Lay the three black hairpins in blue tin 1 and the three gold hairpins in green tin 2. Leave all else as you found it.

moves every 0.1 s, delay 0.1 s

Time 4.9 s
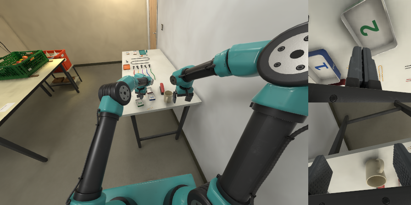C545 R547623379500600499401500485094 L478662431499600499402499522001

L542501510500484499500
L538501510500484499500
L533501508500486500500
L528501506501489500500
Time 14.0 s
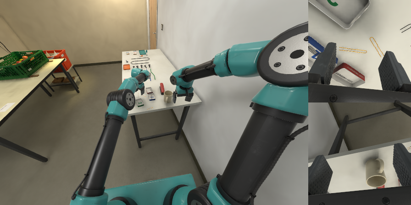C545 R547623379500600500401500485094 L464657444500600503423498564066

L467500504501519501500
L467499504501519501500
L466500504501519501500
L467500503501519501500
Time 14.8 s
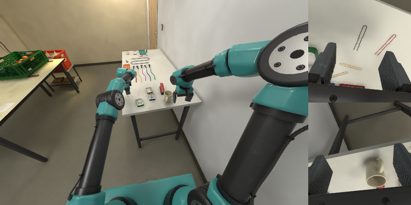C545 R547623379500600500401500485094 L435657447500600506470495595066

L482499502500510501500
hold
hold
hold
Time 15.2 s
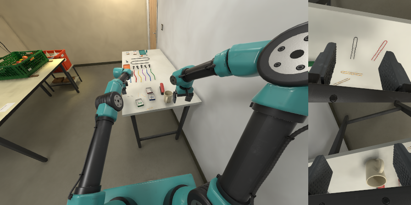C545 R547623379500600500401500485094 L431657448500600506479494598066

L505508506507499502460
L510515511514499504460
L512516513517500505460
L513515513517500504460
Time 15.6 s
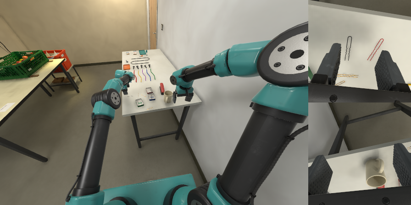C545 R547623379500600499401500485094 L434662452495598522479478595045

L509509508512500502460
L504503502505500501464
hold
hold
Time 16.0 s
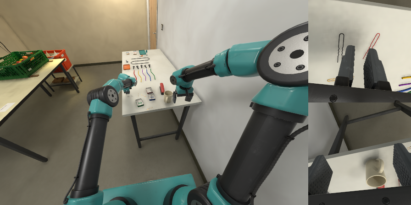C545 R547623379500600499401500485094 L436664454493595531480468592009

hold
L506509500
L510517500
L508519500
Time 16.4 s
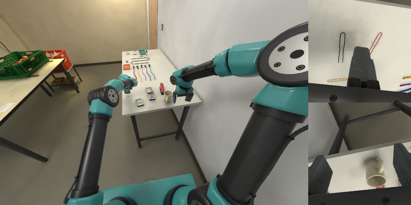C545 R547623379500600499401500485094 L438668454493595531480468592000

L502516500
L500513500
L500509500
hold
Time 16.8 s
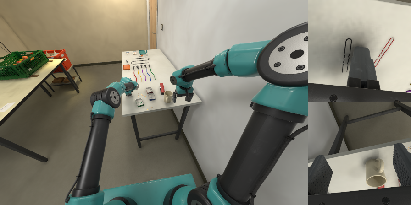C545 R547623379500600500401500485094 L439673454493595532480468592000

hold
L500502498
L500502495498500499500
L501502491496500499500
L501502489495500499500
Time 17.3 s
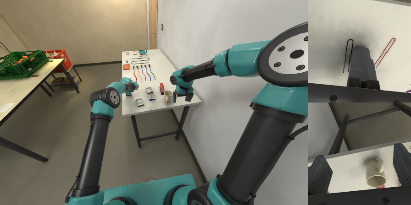C545 R547623379500600499401500485094 L439673453493595530480469593000

L501502490496500499500
L500502493497500499500
L500502496
hold
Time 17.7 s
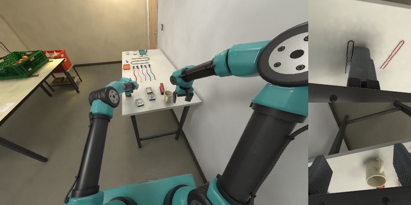C545 R547623379500600499401500485094 L439673449494597525479474594000

hold
L500493499496500499500
L500483498492499498540
L498477497490499498540
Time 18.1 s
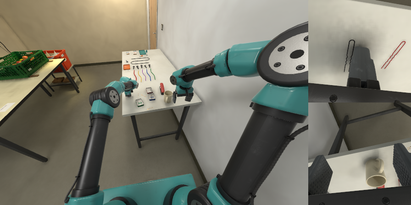C545 R547623379500600500401500485094 L439670449496598520479480596000

L495479494488500497540
L491486491487500497535
L489493490488500497500
L492497493
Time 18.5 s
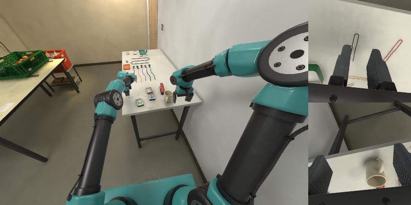C545 R547623379500600500401500485094 L436664445500600502478498597036

L497499497
hold
hold
hold
L501511500499501501481
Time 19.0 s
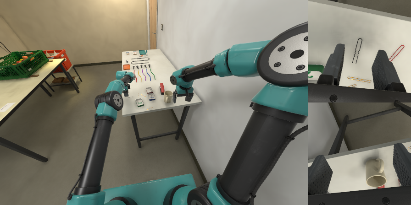C545 R547623379500600500401500485094 L435663444500600501478500598044

L502522500499502502500
L502525500
L500519500500501501500
L500513500500501500500
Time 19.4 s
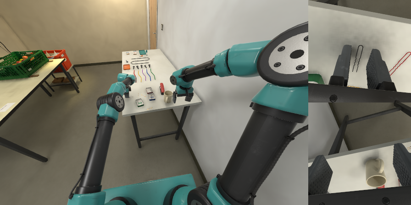C545 R547623379500600500401500485094 L436671444498600499480500598025

L500508500
hold
hold
hold
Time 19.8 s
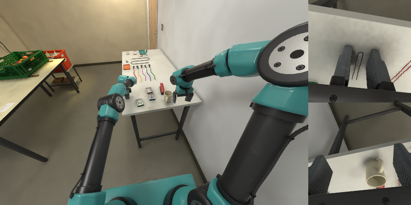C545 R547623379500600500401500485094 L436674444499600500481500598025

L500503500500500500475
hold
hold
hold
hold
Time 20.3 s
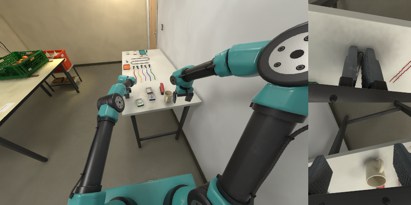C545 R547623379500600500401500485094 L436674445499600500481499598003

hold
hold
hold
L501491499499494500500
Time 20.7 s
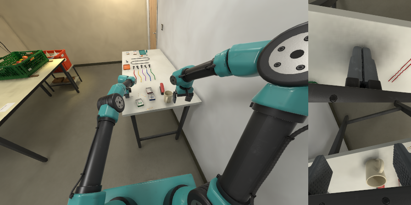C545 R547623379500600500401500485094 L436673445499600501480499598001

L502479498499488500500
L507472499500485500500
L514476499500483500500
L522485498500482500500
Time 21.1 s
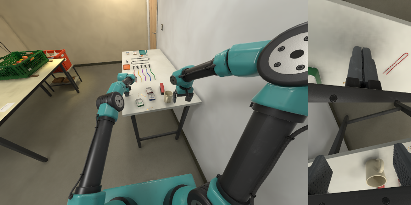C545 R547623379500600499401500485094 L438665444499600500463500593001

L526492498500483500500
L528496498500483500500
L530499498500482500500
L529501498500482500500
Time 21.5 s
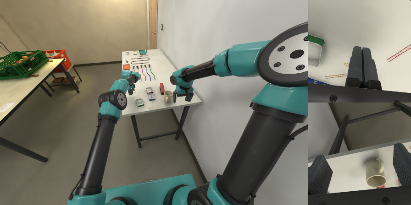C545 R547623379500600499401500485094 L449662443499600500440500580001

L530501497500482500500
L529500497500483500500
L530500498500482500500
L529501498500482500500
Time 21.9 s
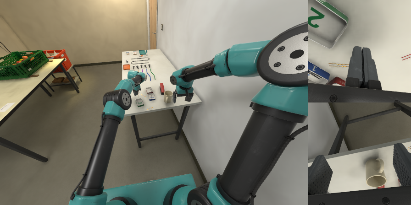C545 R547623379500600499401500485094 L462662442499600500420499561001

L529501498500483499500
L529501497500483499500
L530501497500482500500
L530500498500482500500
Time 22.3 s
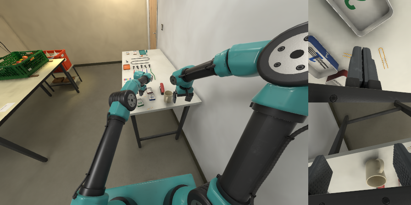C545 R547623379500600499401500485094 L475662441500600500407500537001

L530501498500482500500
L529501498500482500500
L530501497500482500500
L527500498500484499500
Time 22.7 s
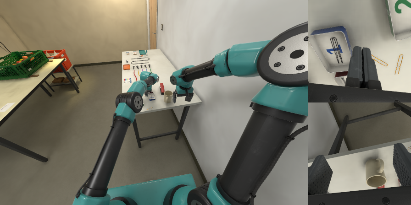C545 R547623379500600499401500485094 L488663440500600500401500510001

L525501498500486499500
L515500499500491500500
L505500500
L500501500
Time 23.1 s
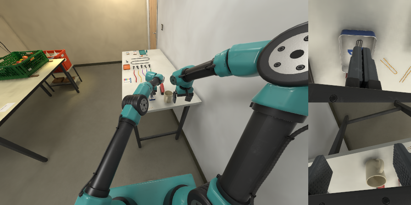C545 R547623379500600499401500485094 L496663439500600500400500493001

L501500500500500500500
L500499500
L500502500
L500508502
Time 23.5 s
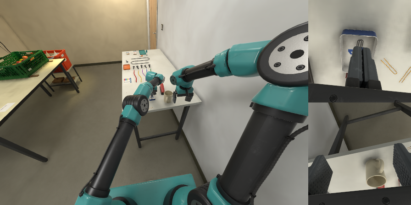C545 R547623379500600500401500485094 L497663439500600500400500493001

L501516504
L501518504
L501516502
L500512500
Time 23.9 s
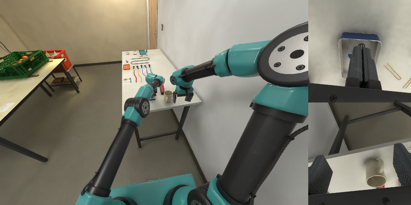C545 R547623379500600500401500485094 L497669441500600500400500493001

L500509500500500500512
hold
L500501500
hold
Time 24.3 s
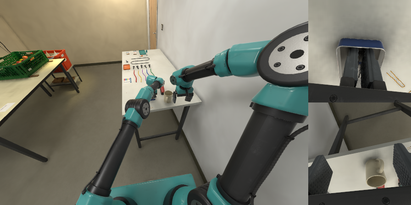C545 R547623379500600500401500485094 L497672441500600500400500493013

hold
hold
L500490500
L497480501500500500517
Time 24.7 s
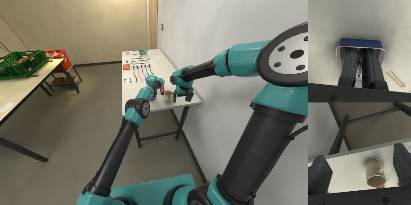C545 R547623379500600499401500485094 L497671441500600500400500493013

L484478504502499500500
L468484508503499500500
L456490511504499500500
L453497512504499501500
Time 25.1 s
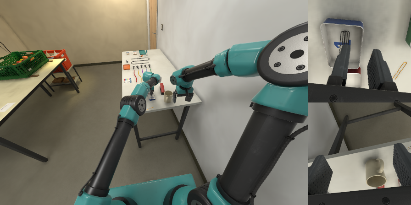C545 R547623379500600499401500485094 L485663444500600504400500492030

L454500511504499501500
L457500511504499500500
L464500509503499500500
L471500507502499500500
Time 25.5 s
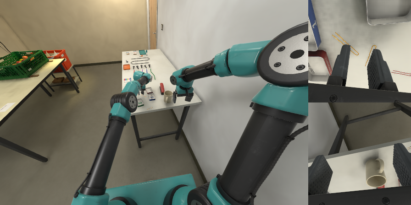C545 R547623379500600500401500485094 L467663448499600509400500490030

L484500504
L494500502501500501500
hold
hold
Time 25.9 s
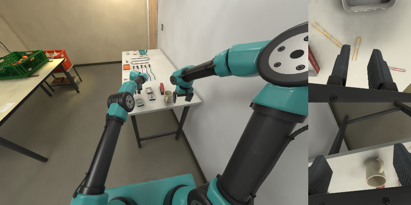C545 R547623379500600500401500485094 L462663449499599510401500490030

L500502508504500500470
L500504516507500500500
L499505519508500501500
L499505520509500501500
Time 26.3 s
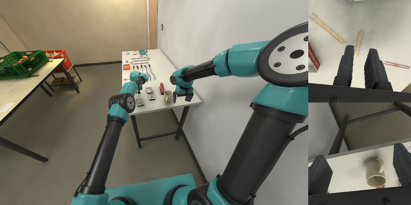C545 R547623379500600500401500485094 L462665455498598518401500490011

L499507519509500501500
L498510515508500501500
L499514510506500501500
L499515505
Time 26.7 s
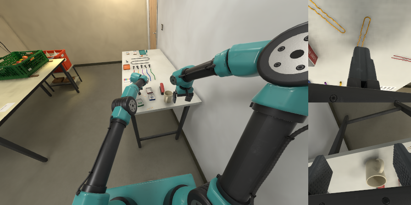C545 R547623379500600500401500485094 L462669461497596529401500490000

L500513502502500500500
L500509500
hold
hold
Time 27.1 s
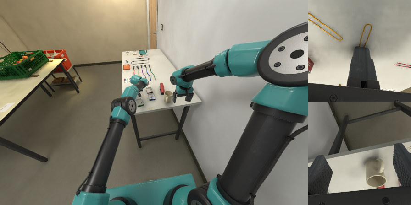C545 R547623379500600500401500485094 L462672462497595531401500490000

L499504497498500500500
L497504494496500499500
L494505489493500499500
L492505485490500499500
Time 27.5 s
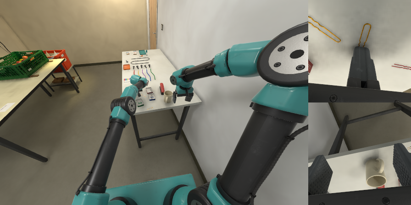C545 R547623379500600500401500485094 L460672459498596526401500490000

L492505483489500499500
L492505484490500499500
L493505487492500500500
L495504491495500500500
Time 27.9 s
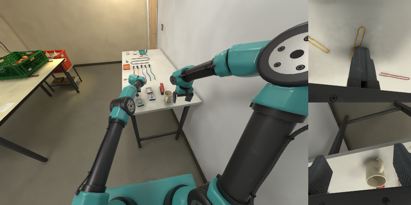C545 R547623379500600500401500485094 L457673453499599513401500490000

L498503495497500500500
L499503498
hold
hold
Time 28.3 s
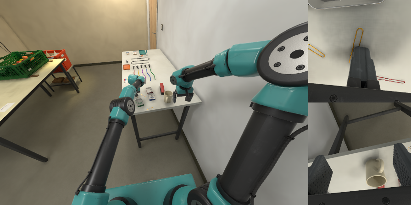C545 R547623379500600500401500485094 L456673452499599510401500489000

L500491499498500500540
L501479496497500500540
L503474489496500499540
L504477481495500499536
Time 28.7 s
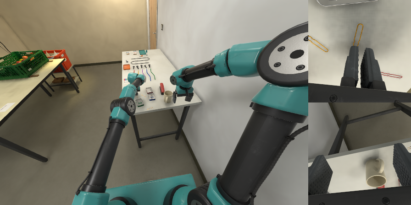C545 R547623379500600499401500485094 L457666450500600506401500489017

L505488478495500500500
L506495479495500500500
L503500488
hold
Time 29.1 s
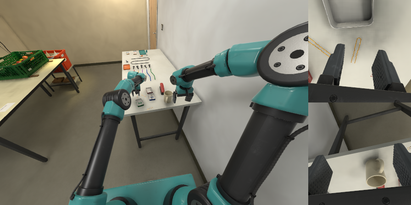C545 R547623379500600499401500485094 L459663442500600500401500489044

hold
hold
L501512502499502500481
L501522504499503500500
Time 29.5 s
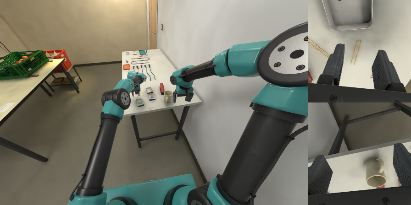C545 R547623379500600500401500485094 L459665442500600500400500491044

L501524504499503500500
L500519503
L500514501
L500508500
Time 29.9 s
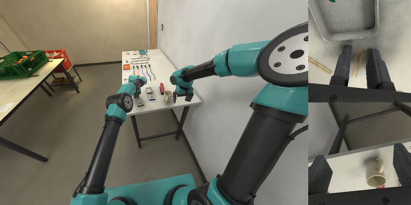C545 R547623379500600499401500485094 L459674443500600499400500493025

hold
hold
L500503500499500500475
hold
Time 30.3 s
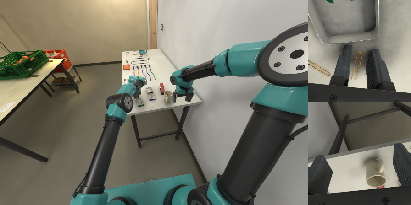C545 R547623379500600500401500485094 L459674443500600499400500493025

hold
hold
hold
L499503499
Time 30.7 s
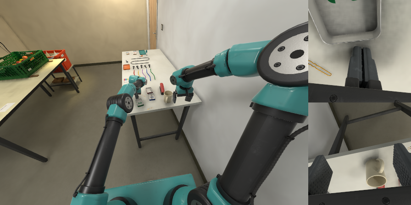C545 R547623379500600500401500485094 L459674443500600498400500493001

hold
hold
hold
L500486498500497500500
L502471494500495500500
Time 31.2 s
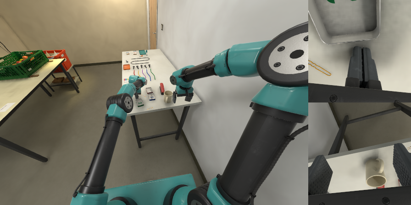C545 R547623379500600499401500485094 L459674443500600498400500493001

L507469485500494500500
L512482474500493500500
L514489467501492500500
L516495462500492500500
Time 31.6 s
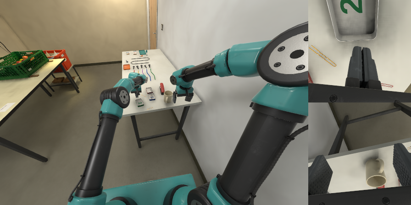C545 R547623379500600499401500485094 L463663435500600499401500483001

L517499460500492500500
L515501465500493500500
L511501476500496500500
L505501488500498500500
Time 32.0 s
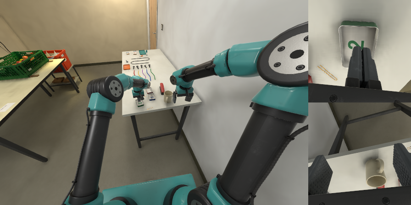C545 R547623379500600499401500485094 L470663420500600500404500473001

hold
hold
hold
L499508505
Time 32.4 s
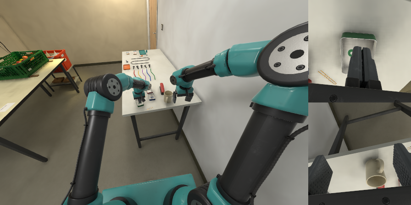C545 R547623379500600499401500485094 L470663418500600500404500472001

L498516509
L499521507
L500519502
L500514500
